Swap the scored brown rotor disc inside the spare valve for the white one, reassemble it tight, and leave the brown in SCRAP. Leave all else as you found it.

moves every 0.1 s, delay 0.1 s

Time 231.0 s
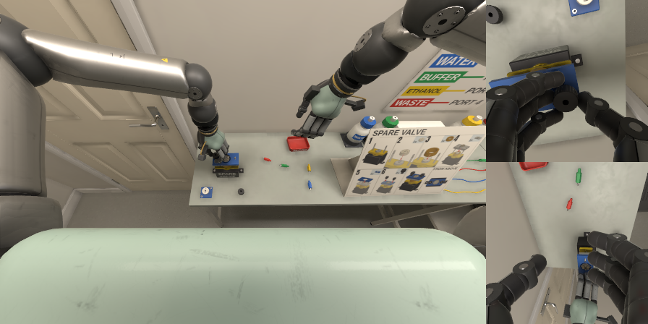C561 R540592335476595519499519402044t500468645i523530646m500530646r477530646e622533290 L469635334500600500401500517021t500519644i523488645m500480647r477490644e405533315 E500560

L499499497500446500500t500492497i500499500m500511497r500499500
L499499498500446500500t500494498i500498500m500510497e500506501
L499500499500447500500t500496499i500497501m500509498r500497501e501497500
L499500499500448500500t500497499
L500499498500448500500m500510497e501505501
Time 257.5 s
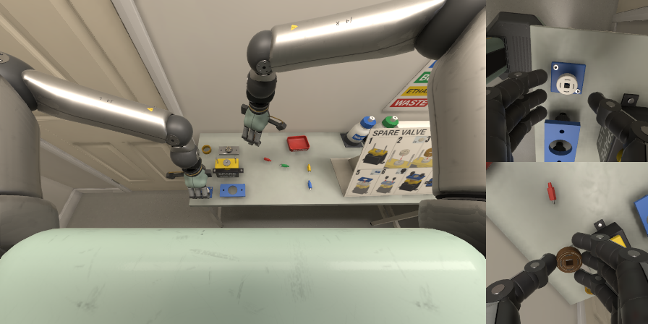C561 R510622347501600507450506414024t500481645i523514646m500523648r477514646e572523318 L456653307500600498498502600044t500532645i523471646m500470646r477471646e394543310 E500560

R548500519505524502500t500505499
R549500520505524502500t500504499i500501500m500492498r500501500
R548500519505523502500t500503499
R547500519505523503500t500503499i500502500m500493498r500502500
R547500519505523504500t500502499
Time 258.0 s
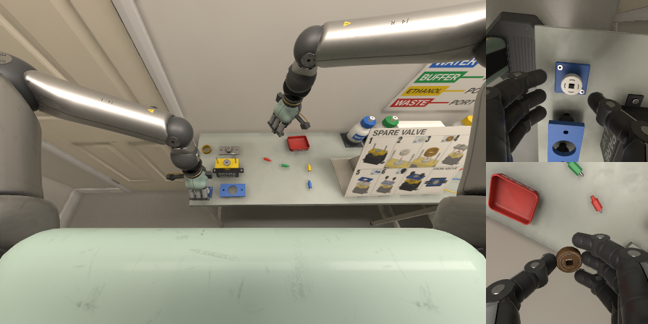C561 R536622359501599515417509445025t500480645i523515646m500523648r477515646e592524312 L456653307500600497498503600044t500532645i523470646m500470646r477470646e394544311 E500560

R547501518505523504500t500503499m500492498
R546506518504523504500t500506498i500499500m500490497r500499500
R543513517504521504500t500508497i500498499m500490497r500498499
R532526512503516503500t500509497
R519538507503509501500m500490497
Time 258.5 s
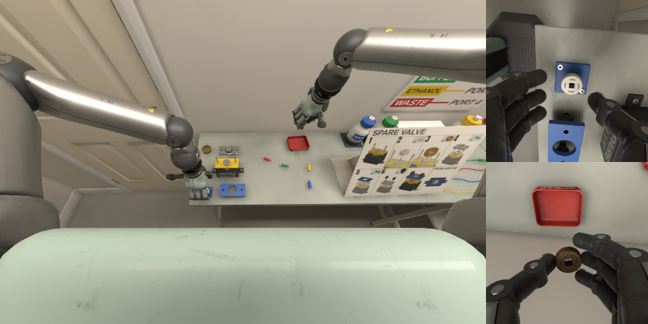C561 R561627370501597523401505484024t500480645i523515645m500522647r477515645e608531304 L456653307500600497498503600044t500532645i523470646m500470646r477470646e394544311 E500560

R509539503502504500500i500499500r500499500
R501531500m500489497
R498517498
hold
hold
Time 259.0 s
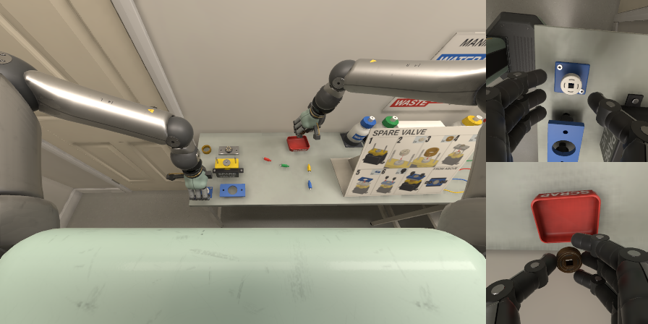C561 R564643371502597524401504490024t500481645i523514645m500522647r477514645e609541305 L456653307500600497498503600044t500532645i523470646m500470646r477470646e394544311 E500560

hold
Rt500507498
hold
R499499500 L500500499
R498499499 L501500499
Rt500506498m500490497
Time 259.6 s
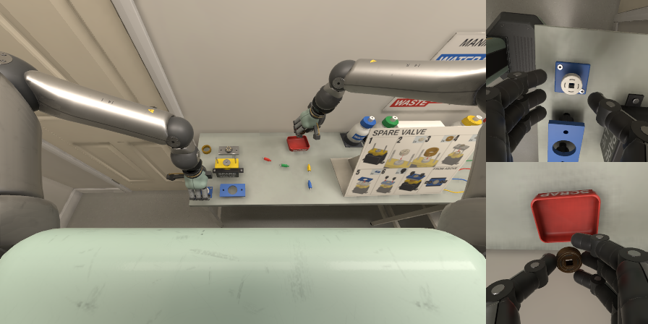C561 R564643372502597524401504490024t500481645i523513645m500522647r477513645e609541305 L457653307500600497498503600044t500532645i523470646m500470646r477470646e394544311 E500560

hold
Ri500501500r500501500
hold
R500505500 L499504501
R501517502m500489497e493506506 L500512503
R501523503t500507498i500499500r500499500 L500515503
R501522502500499500500 L500513502
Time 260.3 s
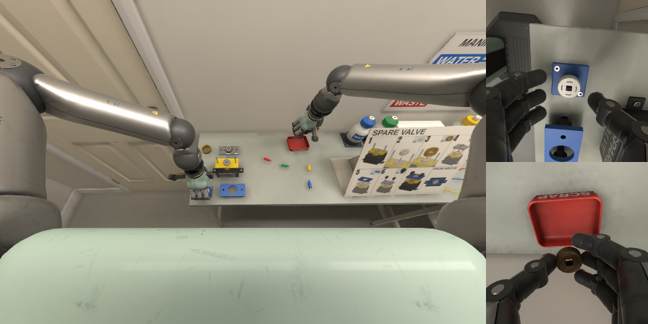C561 R564648372502597524401504490024t500481645i523514645m500522647r477514645e608542306 L457657308500600497498503600044t500532645i523470646m500470646r477470646e395546312 E500560

R501519500 L500511501t500497500i500503500m500503500r500503500
R501516499 L500510499t500493500i500507500m500507500r500507500
R500513499m500490497 L500507498t500490500i500510500m500510500r500510500
R500513499t500506498 Lt500495500i500503500m500503500r500503500
R500513499i500501500m500491497r500501500 Lt500496499i500501500m500501500r500502500
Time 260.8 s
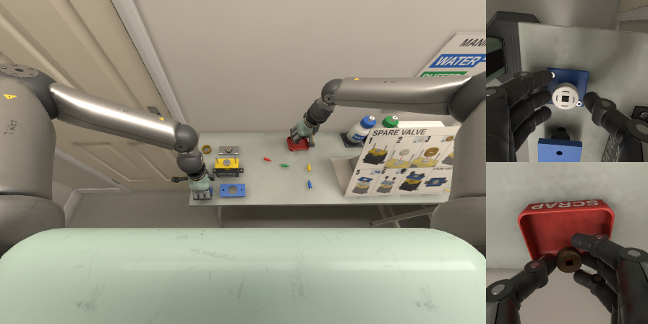C561 R564658373501597524401504489024t500481645i523513645m500522647r477513645e606548308 L457662308500600497498503600031t500525645i523478646m500477646r477477646e396550312 E500560

R499514499t500505499 Lt500499500i500501500m500501500r500501500
R499510499t500502499m500495499 Lt500496500i500504500m500504500r500505500
R500504498t500501500i500499500m500500501r500500501 Li500504500m500504500
Rt500499500i500499500m500501500r500502501 Lt500499500i500504500m500501500
Ri500501500 Lt500498500i500500499r500499500
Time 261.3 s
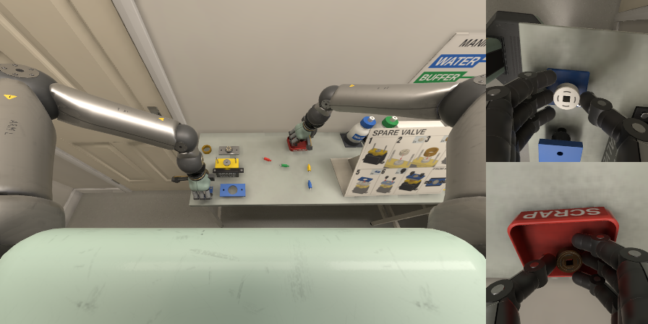C561 R564662374501597525401504489026t500480645i523514645m500524648r477512644e605551309 L457662309500600497498503600026t500522645i523481646m500478647r477481646e396550312 E500560

Rt500499500i500502500m500500499r500503501 Lt500495498i500501499m500503499r500500499
Rt500499500i500503500m500501500r500503501 Lt500492497i500501499m500505498r500502499
Rt500495500i500506501m500505500r500506501
Rt500494500i500509501m500504499r500509501 Li500502500m500507498r500503499
Ri500508501m500502499r500509501 Lt500495499r500502500
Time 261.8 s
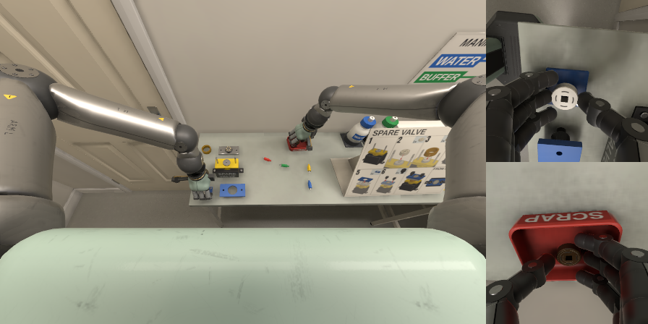C561 R564663373501597524401504489032t500477645i523518646m500527648r477517645e605551308 L457662308500600497498503600025t500519644i523482645m500477647r477483646e396550312 E500560

Rm500499500 Lm500508498
Rm500498500 Li500501500
Lt500495499i500501500m500509498r500501500
Ri500502501
hold
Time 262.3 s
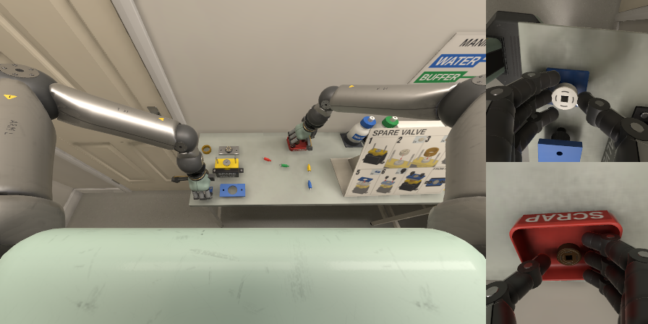C561 R564663373501597524401504489036t500473645i523524646m500526647r477524646e605551308 L457662308500600497498503600025t500520644i523484645m500477647r477485646e396550312 E500560

hold
hold
R500489497 L500496499
R499479494i500500499 L500492499
R499474493501500500500 L499487499
R500473493e505485496 L499482499
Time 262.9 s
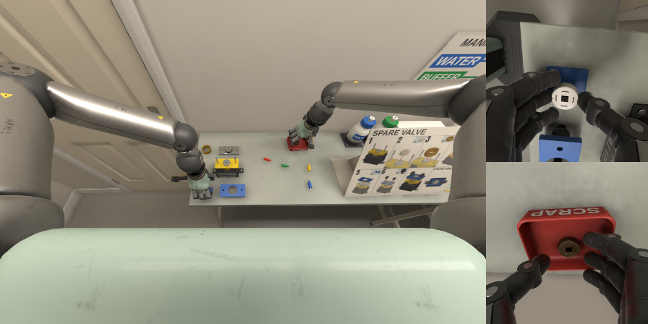C561 R564657372501597524401504489036t500473645i523525647m500526647r477525646e606549307 L457660308500600497498503600025t500520644i523484645m500478647r477485645e396549312 E500560

R499469494503500499500e506481494 L500472500
R499463494505500499500 L500463500e497473496
R499458493505500500500 L501455502
R499456494505500500500 L506452506
R500463494504500499500 L517465518
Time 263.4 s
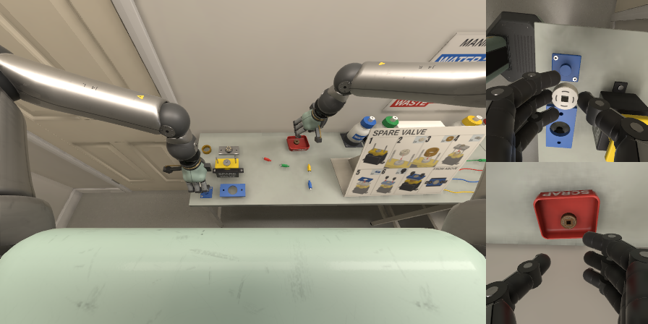C561 R564638369502595532401505489036t500473645i523525646m500526647r477525646e613539302 L458641310500600498498502600025t500520644i523484645m500478647r477485645e393537309 E500560

R499472496504500499500 L527480532
R500485499 L532492539
L533498540e535496515
L530500535
L524501528
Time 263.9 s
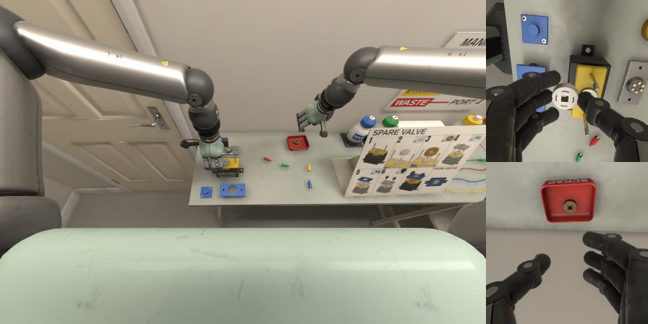C561 R564628368502593536401507490036t500473645i523525646m500526647r477525646e615534298 L472633328500600497498503600024t500520644i523484645m500478647r477485645e406530314 E500560

L515508516
L506516507
L501521502
L499520500
L499512499
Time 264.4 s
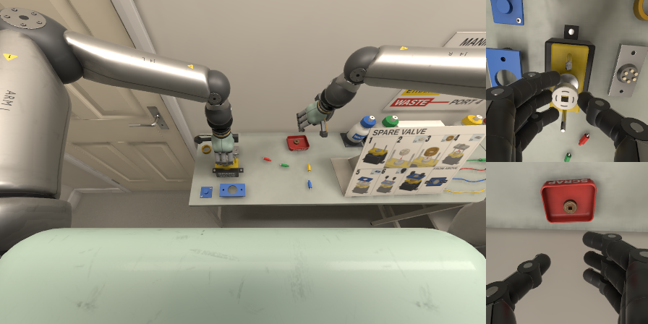C561 R564628368502593536401507490036t500473645i523525646m500526647r477525646e615534298 L479641335500600497498503600024t500520644i523484645m500478647r477485645e416534319 E500560

hold
hold
hold
hold
hold
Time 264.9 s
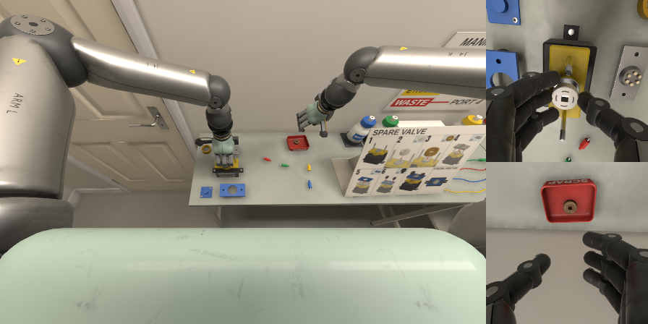C561 R564628368502593536401507490036t500473645i523525646m500526647r477525646e615534298 L479643335500600497498503600024t500520644i523484645m500478647r477485645e416536319 E500560

hold
L498499499
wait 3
L501501499
L502503499
L501504499
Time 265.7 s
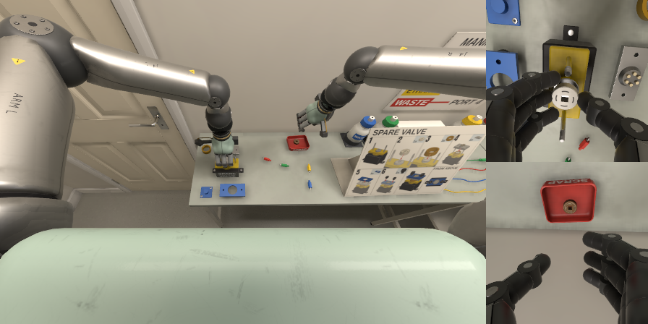C561 R564628368502593536401507490036t500473645i523525646m500526647r477525646e615534298 L479643335500600497498503600024t500520644i523484645m500478647r477485645e416537319 E500560

L499504499
L499504499
L499504499
L499503499
hold
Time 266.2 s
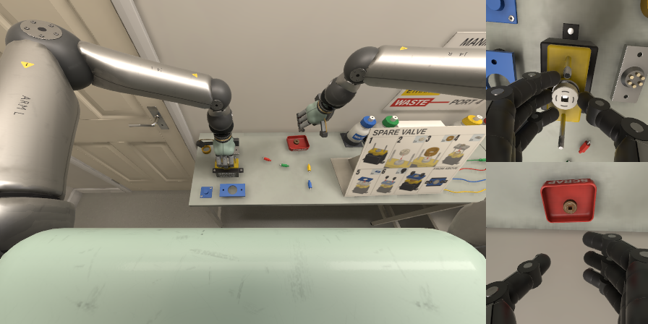C561 R564628368502593536401507490036t500473645i523525646m500526647r477525646e615534298 L479645335500600497498503600024t500520644i523484645m500478647r477485645e417538320 E500560

hold
Lt500495499i500501500m500507498
Lt500498500m500502500
Lt500501500i500499500m500499500
Lr500499500
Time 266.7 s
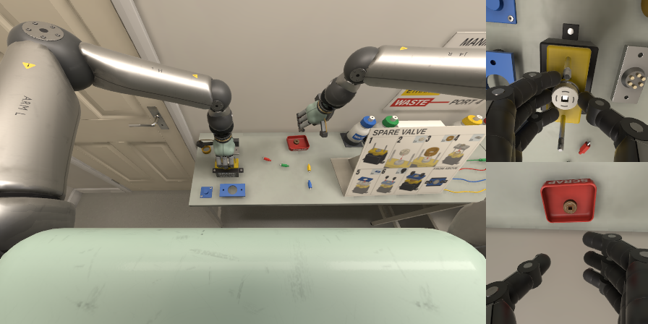C561 R564628368502593536401507490036t500473645i523525646m500526647r477525646e615534298 L479646335500600497498503600027t500521645i523484645m500476647r477485645e417538320 E500560

Lt500501500i500498500m500499500r500498500
Lt500501500i500498500m500499500
Lt500503500i500496500m500497500r500496500
Lt500507500i500492501m500494500r500491501
Lt500507500i500491501m500495500r500491501
Lm500498500r500493501
Lm500501499r500496500
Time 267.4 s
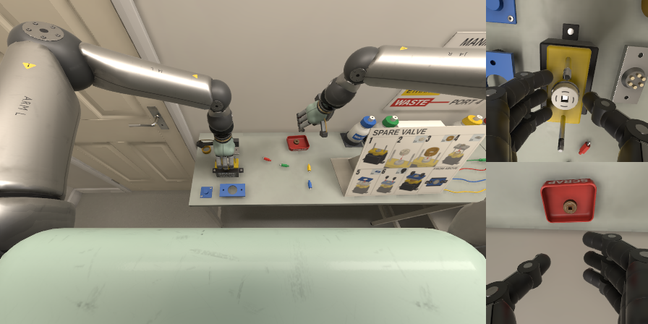C561 R564628368502593536401507490036t500473645i523525646m500526647r477525646e615534298 L479646335500600497498503600037t500526645i523477646m500471647r477477646e417539320 E500560

hold
L499496499i500499500
L499483499m500501500r500499500
L497470501t500502500i500497500m500499500r500498500
L487469512t500506500i500494500m500495500r500494500
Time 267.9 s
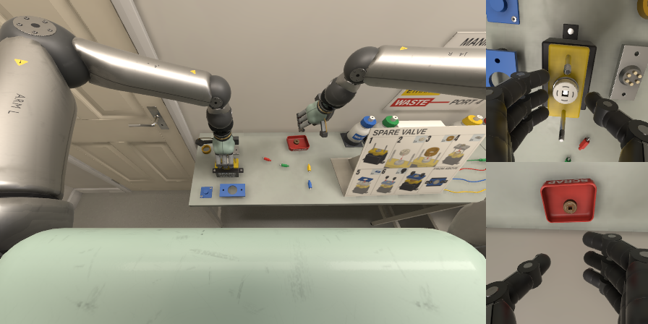C561 R564628368502593536401507490036t500473645i523525646m500526647r477525646e615534297 L479641335500600497498503600039t500529645i523473646m500472646r477473646e416537319 E500560

L476477523t500509500i500491500m500492500r500491500e486483493
L469487531t500511500i500490500m500489500r500489500
L465496535
L463500536
L464501535
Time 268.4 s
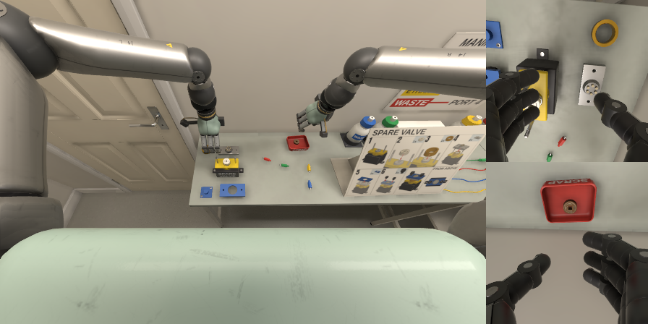C561 R564628368502593536401507490036t500473645i523525646m500526647r477525646e615534298 L464633351500600497498503600060t500539645i523462646m500461646r477461646e409530316 E500560

L468511531
L473524525
L485536514
L494543505
L499541500
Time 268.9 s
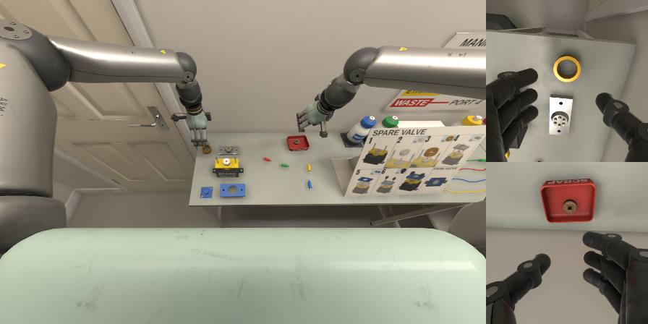C561 R564628368502593536401507490036t500473645i523525646m500526647r477525646e616534298 L451645364500600497498503600063t500541645i523461646m500460646r477460646e407537316 E500560

L500531498e508517505
L500517498
hold
hold
hold
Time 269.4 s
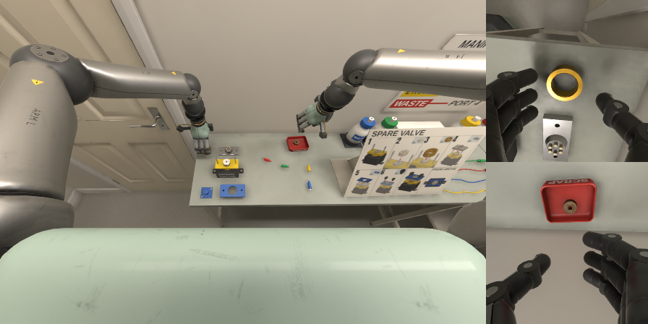C561 R564629368502593536401507490036t500473645i523525646m500526647r477525646e615534298 L451658364500600497498503600063t500541645i523461646m500460646r477460646e410546318 E500560

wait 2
L499506497t500499500i500501500m500501500r500501500
L499513496t500495500i500502500m500502500r500502500
L499514496t500499500i500501500m500501500r500501500
L499511497t500497500i500501500m500501500r500501500
L499510498t500494499i500504500m500504500r500504500
